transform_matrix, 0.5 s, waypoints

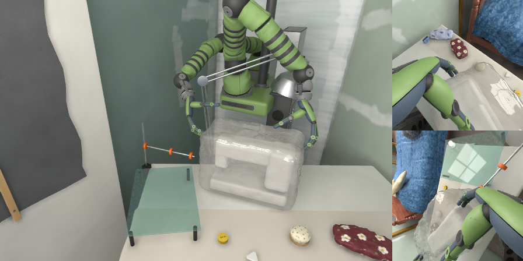R 41 569 323, -98 4 -20, 19 60 -78, 118, tips 15 -28 141, 23 111 144, 6 113 143. L -300 538 306, 41 35 -84, 91 -5 42, 118, tips 15 28 141, 23 -113 143, 6 -114 143. Camera -396 1509 806, 42 -78 -47, -88 -48 0
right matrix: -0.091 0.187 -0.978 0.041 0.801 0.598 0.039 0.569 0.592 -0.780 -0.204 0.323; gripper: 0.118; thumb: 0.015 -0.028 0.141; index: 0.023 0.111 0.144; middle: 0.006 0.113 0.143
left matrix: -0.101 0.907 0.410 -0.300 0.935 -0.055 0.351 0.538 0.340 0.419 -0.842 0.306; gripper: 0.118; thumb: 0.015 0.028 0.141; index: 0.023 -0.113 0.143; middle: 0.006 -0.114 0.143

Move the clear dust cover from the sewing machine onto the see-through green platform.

right matrix: -0.092 0.174 -0.981 0.038 0.801 0.598 0.031 0.569 0.592 -0.782 -0.194 0.392; index: 0.023 0.110 0.144; middle: 0.006 0.106 0.145
left matrix: -0.099 0.903 0.418 -0.298 0.935 -0.059 0.350 0.539 0.341 0.425 -0.839 0.374; gripper: 0.109; thumb: 0.015 0.027 0.141; index: 0.023 -0.107 0.144; middle: 0.006 -0.106 0.144
